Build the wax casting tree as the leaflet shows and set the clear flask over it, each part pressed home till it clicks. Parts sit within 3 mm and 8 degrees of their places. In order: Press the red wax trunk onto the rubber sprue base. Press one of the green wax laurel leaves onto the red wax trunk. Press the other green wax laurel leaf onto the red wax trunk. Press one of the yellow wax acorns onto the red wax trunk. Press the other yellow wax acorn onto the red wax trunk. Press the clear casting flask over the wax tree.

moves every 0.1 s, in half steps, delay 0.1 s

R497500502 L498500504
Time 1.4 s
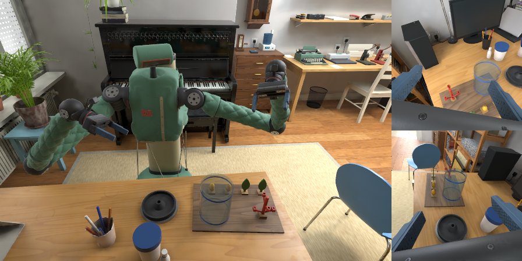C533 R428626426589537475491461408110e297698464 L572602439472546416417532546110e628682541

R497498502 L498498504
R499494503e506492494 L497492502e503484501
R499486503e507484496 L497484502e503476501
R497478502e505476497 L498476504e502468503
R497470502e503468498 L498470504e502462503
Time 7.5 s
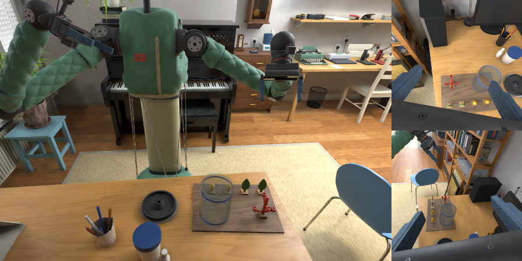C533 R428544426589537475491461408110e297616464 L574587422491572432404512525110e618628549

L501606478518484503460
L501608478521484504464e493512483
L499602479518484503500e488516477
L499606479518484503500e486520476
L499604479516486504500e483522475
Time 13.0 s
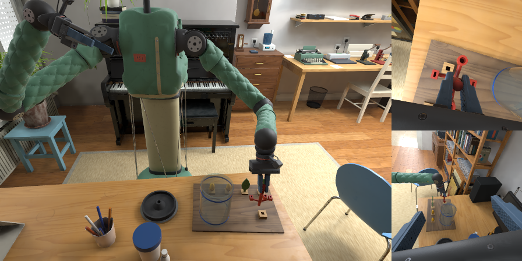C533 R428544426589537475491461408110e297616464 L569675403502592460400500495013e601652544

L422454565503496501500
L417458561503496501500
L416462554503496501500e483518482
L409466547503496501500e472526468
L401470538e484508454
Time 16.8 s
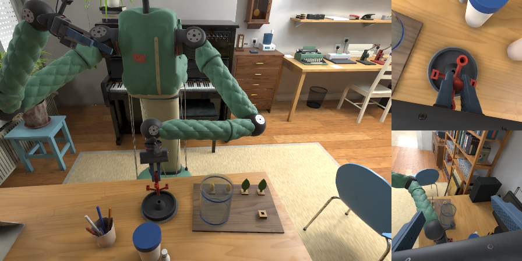C533 R428544426589537475491461408110e297615463 L461673410507592461401501484013e573642479

L503528494
L502524499
L501518502
L501514502
L501512502
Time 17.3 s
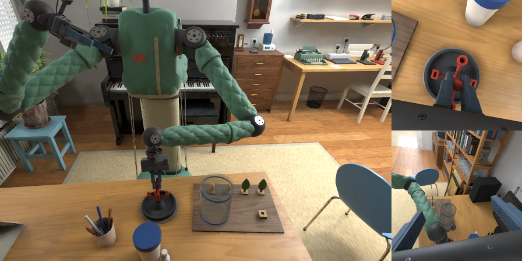C533 R428544426589537475491461408110e297615463 L462680408506592461401500485013e573645482

hold
L501502502
hold
hold
L501518502
L501532502
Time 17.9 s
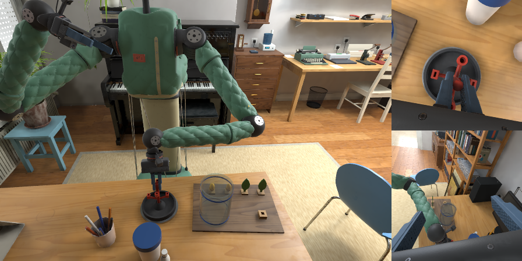C533 R428544426589537475491461408110e297615463 L462682408506592461401500485013e573645482

L501534502
L501528502
L501530502
hold
L501520502
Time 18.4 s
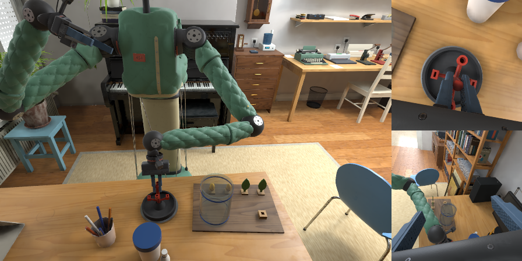C533 R428543427589537475491461408110e297615464 L462685408506592460401500485013e572646483

L501508502
L501506502
hold
hold
hold
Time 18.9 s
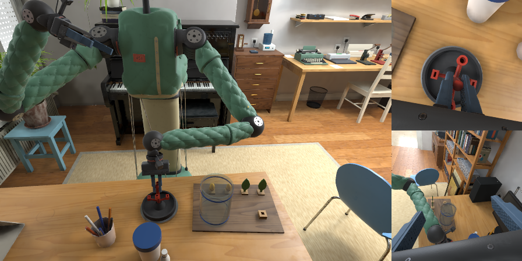C533 R428544426589537475491461408110e297616463 L462685408506592461401500485013e572646483

L501500502
L501498502
L501496502
hold
hold
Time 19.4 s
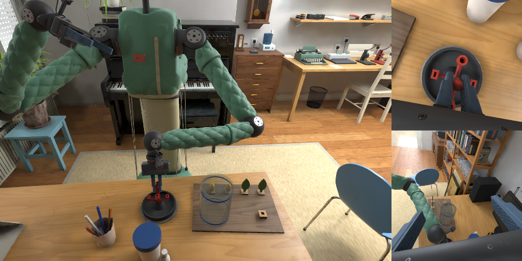C533 R428544426589537475491461408110e297615463 L462685408506592461401500485013e572646483

L501500502500500500529
L501502502
hold
hold
hold
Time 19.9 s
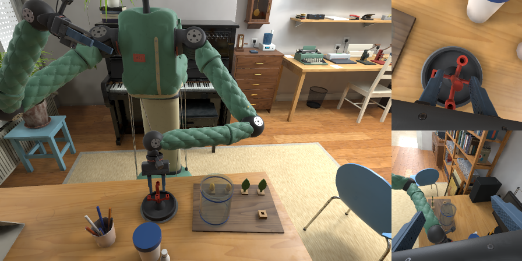C533 R428544426589537475491461408110e297615463 L462685408506592461401500485042e572646483

hold
hold
L501486502
L501470502
L501456502
L502448503500498500500
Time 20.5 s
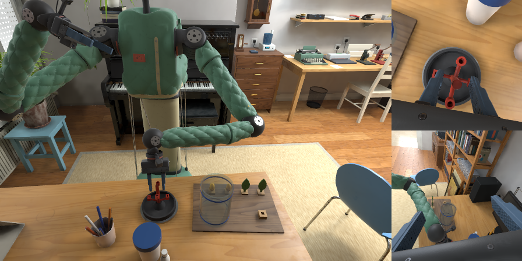C533 R428544426589537475491461408110e297615463 L462681408506592461401500485042e573645482

L508456505500490500500
L514470508500480500500e497488488
L529482513500470500500e509478488
L542488519501466502500e522466489
L555496526503464501500e534454491
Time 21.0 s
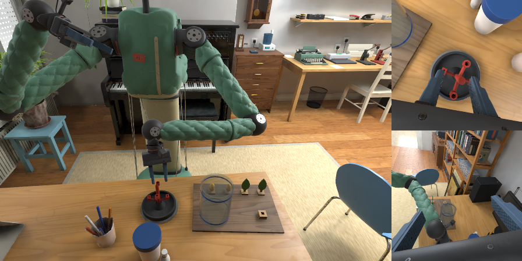C533 R428544426589537475491461408110e297615463 L465672409511592462404500472042e574641480

L561500529503462501500e543444493
L564502530503462501500e542450501
L565504531503462501500e544454507
L572506532501462502500e541458515
L575506532500462500485e541472527
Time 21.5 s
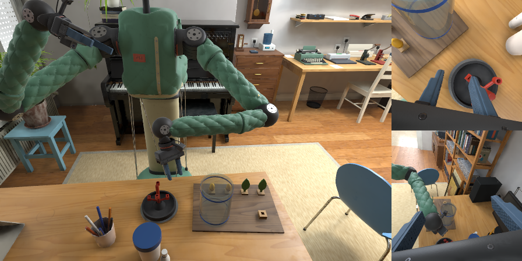C533 R428544426589537475491461408110e297615463 L483672417523593470422499438042e585629480

L578506533502462499500
L584506532502462499500
L589508529500462500500
L595510530500462500500
L598508528500462500500
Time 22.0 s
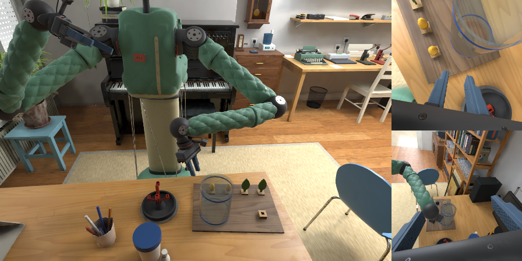C533 R428544426589537475491461408110e297615464 L505674425532593480448499414027e598624493

L604508527499462498500e549470555
L611510523501464497500e551462556
L612508517502466499500
L609508515500470500500
L611510511499472498500
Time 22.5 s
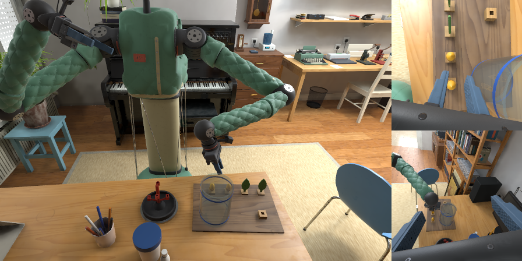C533 R428544426589537475491461408110e297615463 L534676431537593492479500402027e612616510

L608508506499478498500
L611510504502480499500
L610508502500484500500
L603508502499488498500
L584506501e517464525
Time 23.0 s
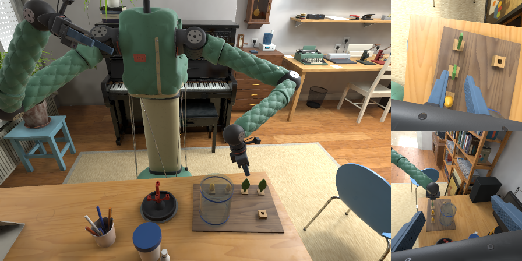C533 R428544426589537475491461408110e297616463 L564678432538592499498500400027e623605526

L569504499
L553502499500500500500
L533504501
L515502502
hold
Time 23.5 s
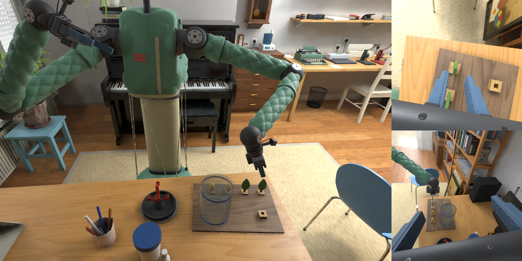C533 R428544426589537475491461408110e297616464 L579679431538592500499500400027e627597533

hold
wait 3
L496498500
L494498501
hold
hold
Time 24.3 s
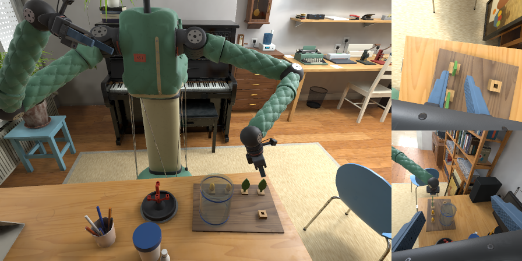C533 R428544426589537475491461408110e297616464 L579679431538592499499500400027e627597533

hold
L505512501
L512526500
L517546501
L519560500
L514566501
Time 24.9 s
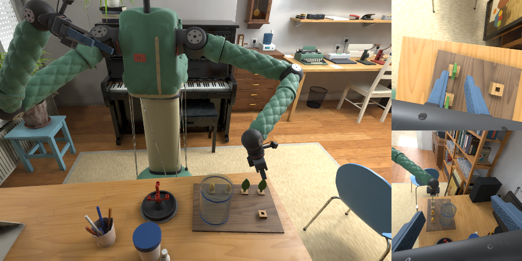C533 R428544426589537475491461408110e297616464 L581683431538592499499500400027e626598533

L508556502
L506544503
L502530503
hold
L498504501
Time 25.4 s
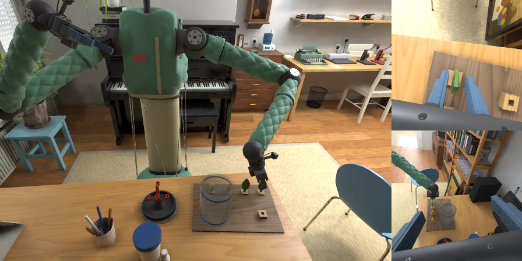C533 R428544426589537475491461408110e297616464 L584698431538592500499500400027e625603532

hold
L498500501500500500473
hold
hold
hold
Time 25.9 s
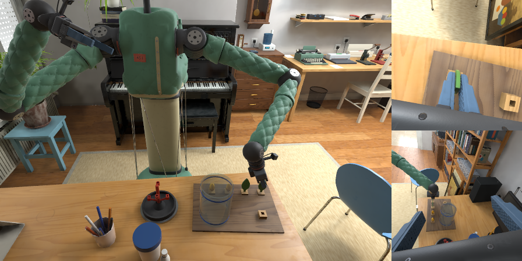C533 R428544426589537475491461408110e297616464 L584699431538592500499500400006e625603532

hold
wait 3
L499486503
L498470501
L492456495500510500500
L483450487500520500500
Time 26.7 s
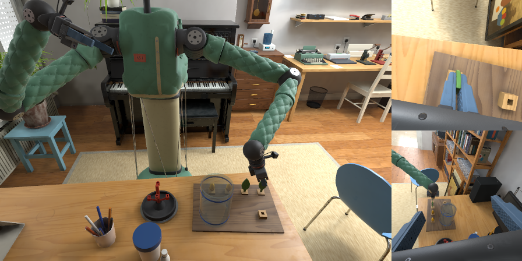C533 R428544426589537475491461408110e297616464 L584697431538592500499500400005e625602533

L470448476500528500500
L457450470500532500500
L446454472499536498500
L440460477499538498500e493502472
L432466487500538500500
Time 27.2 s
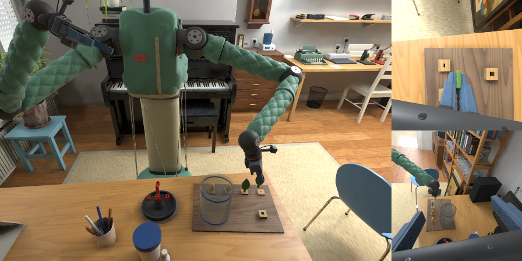C533 R428544426589537475491461408110e297616464 L575682424537592490473500404005e625600530

L427466494501538502500
L420470503501538502500
L414474507500538500500
L408474510500536500500
L406474509501536502500
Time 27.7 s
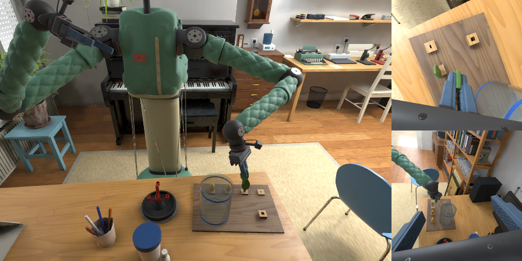C533 R428544426589537475491461408110e297616463 L557674423531592479444500417005e624601526

L397472510501538502500e479518457
L394474509500538500500e475520450
L389474505500538500500
L389474501500536500500
L388474495498534501500
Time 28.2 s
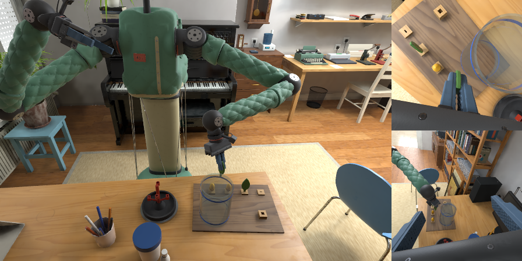C533 R428544426589537475491461408110e297615464 L531667425522593470419500441005e618606515

L390478491498530501500
L386480488500530500500e443532415
L385480487500528500500e436528412
L389482485500524500500e430528414
L385486482498524501500
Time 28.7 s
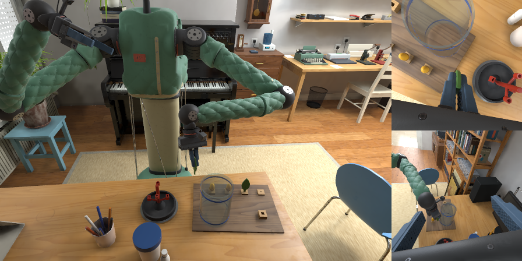C533 R428544426589537475491461408110e297615463 L499661422512593464405500470005e606615496

L388492480498522501500
L390496479498518501500
L393500480500512500500
L398506481500508500500e413522428
L411510483
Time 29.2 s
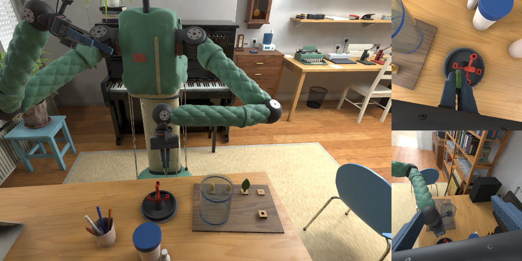C533 R428544426589537475491461408110e297615463 L469658416505592462401500487005e585624476

L429512486498502501500
L451510492
L470506497
L486504499
hold
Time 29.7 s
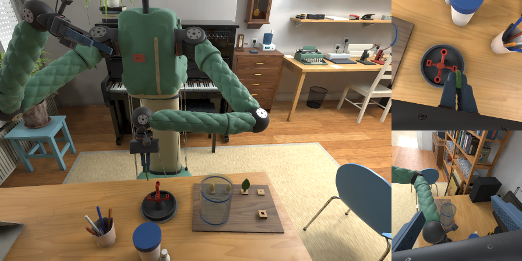C533 R428544426589537475491461408110e297615463 L451661412504592462401500489005e570628466

hold
hold
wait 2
L504502502
L506502503
hold
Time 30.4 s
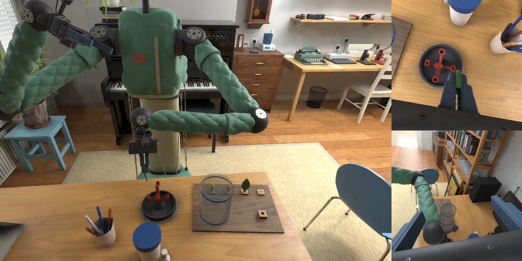C533 R428544426589537475491461408110e297615463 L451661412504592462401500489005e569628466

hold
hold
L501512497
L501526495
L501542490
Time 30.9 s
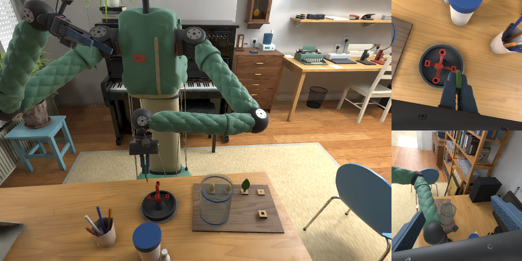C533 R428544426589537475491461408110e297615463 L451663411504592462401500489005e569628466

L504554486
L502558485
L502554487500502500500
L502546492
L501532497500500500500
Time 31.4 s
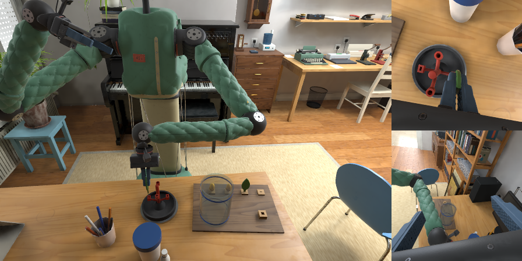C533 R428544426589537475491461408110e297615463 L452676407504593462401500490005e569633469

L502524499e494500497
L501518502
L501514502
L502514503
hold
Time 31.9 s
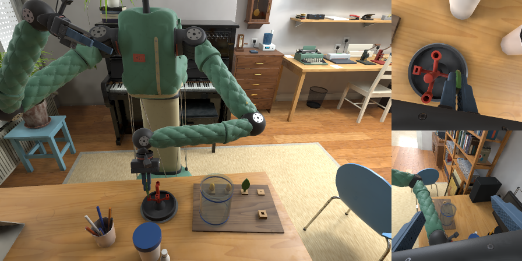C533 R428544426589537475491461408110e297615463 L452682407504592462401500490005e568635469

L501506502500500500500
L501502502
hold
hold
L501508502
L501516502
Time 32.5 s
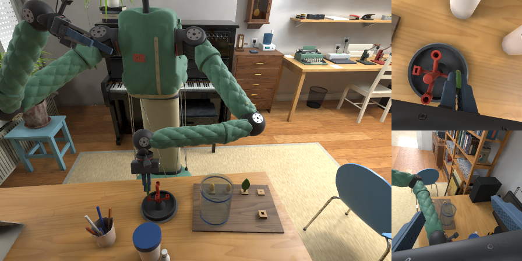C533 R428544426589537475491461408110e297615463 L452683407504592462401501490005e568635470

L501518502
L501520502
L501522502
hold
L501514502
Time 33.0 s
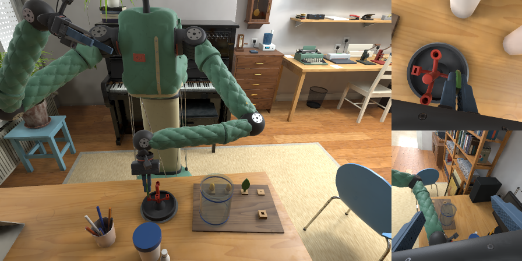C533 R428544427589537475491461408110e297615464 L452684407505592462401501490005e568636470

L501506502
hold
L501504502
hold
hold
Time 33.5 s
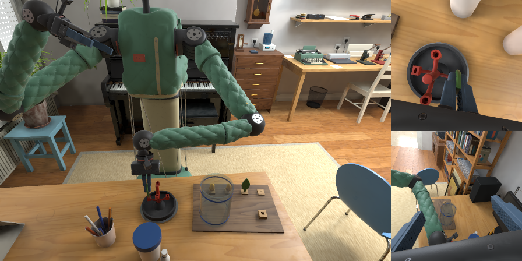C533 R428544426589537475491461408110e297616463 L452684407504592462401501490005e568636470

L501502502
L501498502
hold
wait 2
L501500502500500500517
L501502502
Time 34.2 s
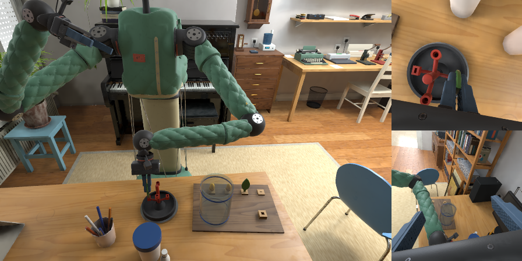C533 R428544426589537475491461408110e297615463 L452684407504592462401501490005e568636470

hold
hold
hold
hold
hold
L501486502
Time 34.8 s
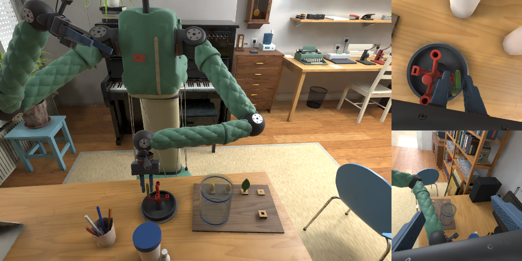C533 R428544426589537475491461408110e297615463 L452684407504592462401501490022e568636470

L501470502
L501450502
L502440503500498500500
L506442503500492500500
L513460506500482500500
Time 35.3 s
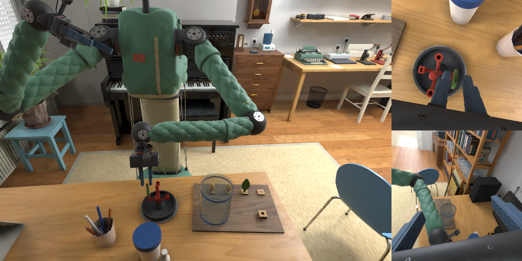C533 R428544426589537475491461408110e297615463 L452673407505592462401501489022e568632468

L525472511500474500500
L537482515500468500500e508494502
L548492518500464500500e521472497
L553500520500462500500e528464497
L559502521500462500500e532458499
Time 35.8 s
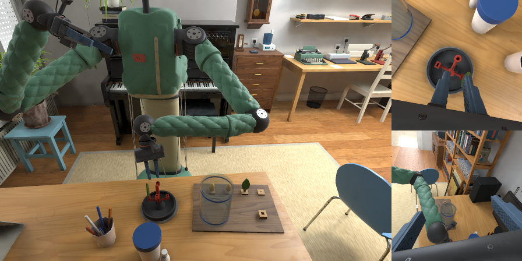C533 R428544426589537475491461408110e297615463 L461667410515592465408500462022e571629468

L562504522502462499500e533464504
L564506522502462499500e535458505
L564510525501462502505e538468513
L568506525501462502500e538484524
L574510526502462499500e537496531
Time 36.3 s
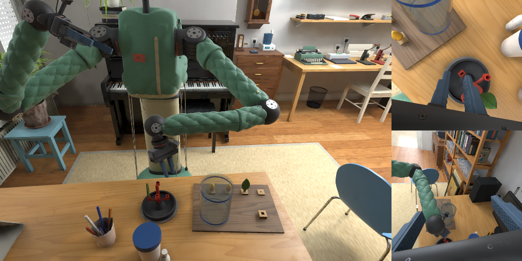C533 R428544426589537475491461408110e297615463 L477668416525593472427500432023e581619470

L575510525502464499500e541474527
L581512527500462500500e547464528
L585510526500462500500
L591512528500462500500
L595514527500462500500
